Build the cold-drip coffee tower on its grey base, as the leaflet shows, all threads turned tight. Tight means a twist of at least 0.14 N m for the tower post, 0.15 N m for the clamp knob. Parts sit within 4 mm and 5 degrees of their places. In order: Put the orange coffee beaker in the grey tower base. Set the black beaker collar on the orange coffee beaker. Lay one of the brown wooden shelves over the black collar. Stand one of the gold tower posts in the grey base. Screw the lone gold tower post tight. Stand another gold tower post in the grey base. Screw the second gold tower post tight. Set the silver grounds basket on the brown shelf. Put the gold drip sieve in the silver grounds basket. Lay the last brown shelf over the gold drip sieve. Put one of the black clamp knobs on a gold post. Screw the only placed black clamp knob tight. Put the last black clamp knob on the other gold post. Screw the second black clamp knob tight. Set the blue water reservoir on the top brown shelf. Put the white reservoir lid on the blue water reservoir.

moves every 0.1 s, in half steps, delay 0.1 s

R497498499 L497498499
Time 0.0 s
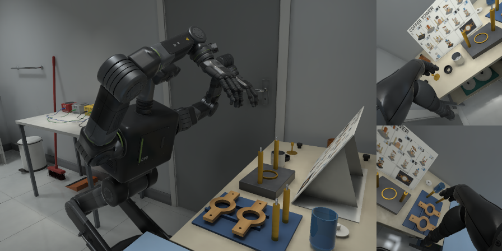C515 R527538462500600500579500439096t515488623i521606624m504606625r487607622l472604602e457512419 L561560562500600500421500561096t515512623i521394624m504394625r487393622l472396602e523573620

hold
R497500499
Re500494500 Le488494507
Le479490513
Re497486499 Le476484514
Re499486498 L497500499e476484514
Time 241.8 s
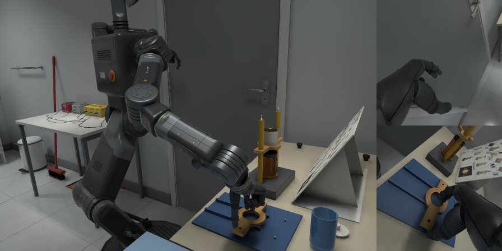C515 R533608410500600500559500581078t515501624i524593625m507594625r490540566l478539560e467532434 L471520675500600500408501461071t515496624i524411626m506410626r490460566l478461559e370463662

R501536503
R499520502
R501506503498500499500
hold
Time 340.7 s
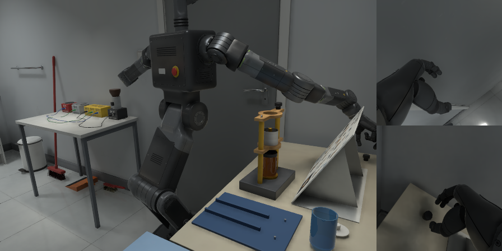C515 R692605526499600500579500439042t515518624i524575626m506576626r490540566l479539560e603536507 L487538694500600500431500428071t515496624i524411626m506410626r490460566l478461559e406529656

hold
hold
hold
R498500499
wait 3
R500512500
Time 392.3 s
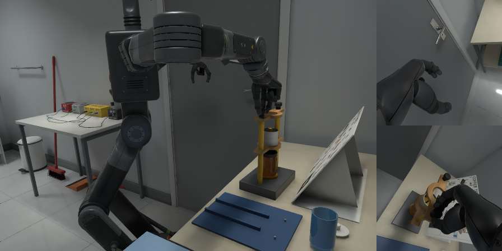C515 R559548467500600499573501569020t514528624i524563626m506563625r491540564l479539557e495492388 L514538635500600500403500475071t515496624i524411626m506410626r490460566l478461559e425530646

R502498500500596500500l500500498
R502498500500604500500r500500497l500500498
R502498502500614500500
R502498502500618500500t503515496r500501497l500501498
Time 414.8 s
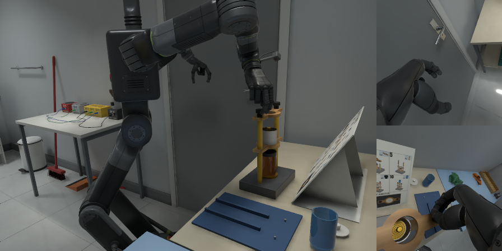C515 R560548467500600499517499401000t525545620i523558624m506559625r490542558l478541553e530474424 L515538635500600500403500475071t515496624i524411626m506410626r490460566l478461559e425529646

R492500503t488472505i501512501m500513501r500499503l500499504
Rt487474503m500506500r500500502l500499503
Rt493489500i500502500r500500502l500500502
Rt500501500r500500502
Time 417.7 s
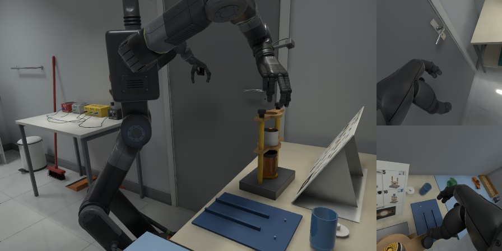C515 R568539452500600500517500401074t515503625i524591625m506591625r490540566l478539560e522468416 L515538635500600500403500475071t515496624i524411626m506410626r490460566l478461559e425529646

R540560408500502500500
R534562409
R527564408500502498500e482552462
R523566407500502498500e477562459
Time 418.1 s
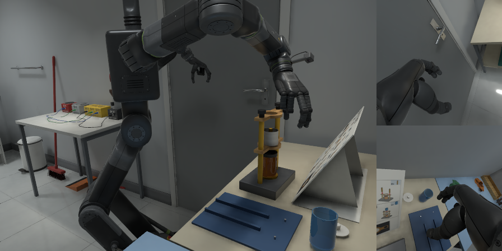C515 R575550435499600500516501401074t515502625i524591625m506591625r490540566l478539560e519475409 L515538635500600500403500475071t515496624i524411626m506410626r490460566l478461559e425529646

R519568406500502498500e475564462
R513570405e474558466
R509570407500502498500e475546472
R506570412e478540477
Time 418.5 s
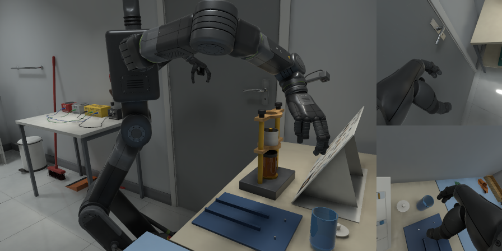C515 R579564417499600500515501401074t515502625i524591625m506591625r490540566l478539560e515487401 L515538635500600500403500475071t515496624i524411626m506410626r490460566l478461559e425529646

R504574414500502498500e483546481
R502578416
R503576431500502500500
R501570445
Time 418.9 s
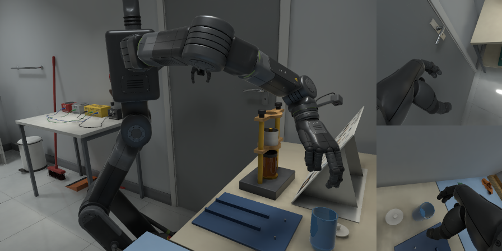C515 R580578401500600501514501401074t515502625i524591625m506591625r490540566l478539560e511495398 L515538635500600500403500475071t515496624i524411626m506410626r490460566l478461559e425529646

R503556467
R501542484
R501522496
hold
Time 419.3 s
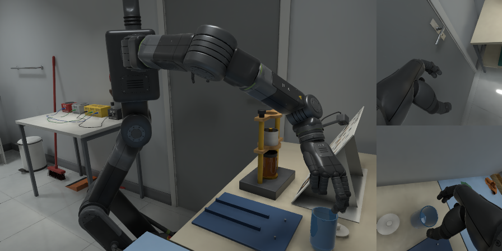C515 R580589394499600501513501401074t515502625i524591625m506591625r490540566l478539560e512500399 L515538635500600500403500475071t515496624i524411626m506410626r490460566l478461559e425529646

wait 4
R500498502
R499498504
hold
R500498502
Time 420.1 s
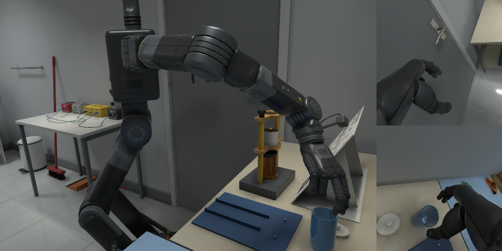C515 R580589395500600501513501401074t515502625i524591625m506591625r490540566l478539560e512500399 L515538635500600500403500475071t515496624i524411626m506410626r490460566l478461559e425529646

hold
hold
R500514500
R500530500
R500548500
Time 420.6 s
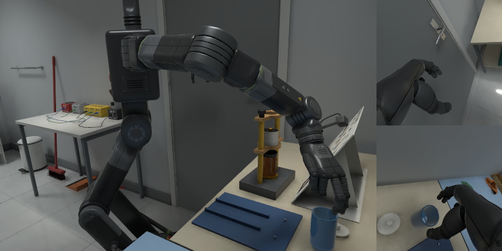C515 R580589395500600501513501401074t515502625i524591625m506591625r490540566l478539560e513500399 L515538635500600500403500475071t515496624i524411626m506410626r490460566l478461559e425529646

R502550498498500498500
R500548498e517516517
R500538500
R500520500
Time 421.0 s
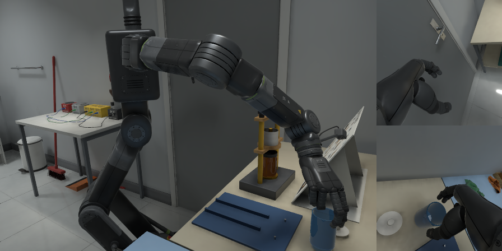C515 R580599395500600500513500401074t515502625i524591625m506591625r490540566l478539560e515505402 L515538635500600500403500475071t515496624i524411626m506410626r490460566l478461559e425529646

hold
R500500500
R500498500
hold
Rt500504500i500495500m500495500
hold
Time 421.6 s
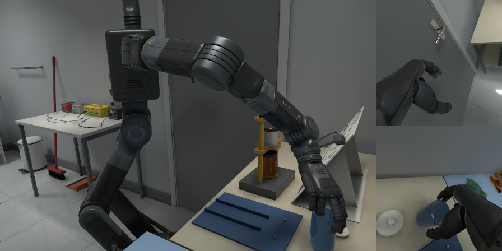C515 R580602395500600500513500401074t515502625i524591625m506591625r490540566l478539560e517506403 L515538635500600500403500475071t515496624i524411626m506410626r490460566l478461559e425529646

Rt500504500i500495500m500495500
Rt500504500i500495500m500495500
Ri500495500m500495500
Rt500504500i500495500m500495500
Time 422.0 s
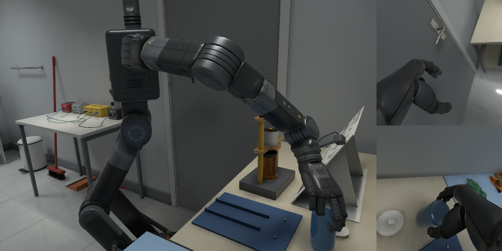C515 R580602395500600500513500401063t515507625i524585625m506585625r490540566l478539560e517506403 L515538635500600500403500475071t515496624i524411626m506410626r490460566l478461559e425529646

Rt500504500i500495500m500495500
Rt500504500i500495500m500495500
Rt500500499i500499500m500499500
Rt500506500i499498500m500498499r500500499l501500499
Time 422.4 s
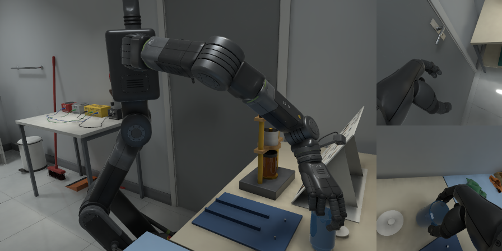C515 R580602394500600500513500401055t515510625i524580625m506580626r490540566l478539560e517505403 L515538635500600500403500475071t515496624i524411626m506410626r490460566l478461559e425529646

Rt501512500i499496500m500496499r500500497l501500497
Rt501516499i499494499m500494498
Ri500493499r500500497l501500497
Rt501515498i500491499m500491498r500500497
